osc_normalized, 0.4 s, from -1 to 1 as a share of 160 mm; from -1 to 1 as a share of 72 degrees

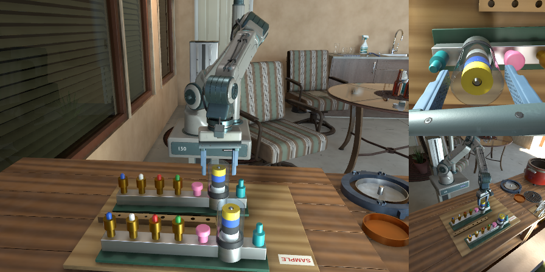R 578 98 932, 0 0 -100, 10 -100 0, 71. Base. Camera 1330 114 1308, -94 -7 -34, -8 100 0

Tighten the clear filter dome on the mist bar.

[0.000, -0.003, -0.001, 0.000, 0.000, 0.281, -0.29, 0.000, 0.000, 0.000]
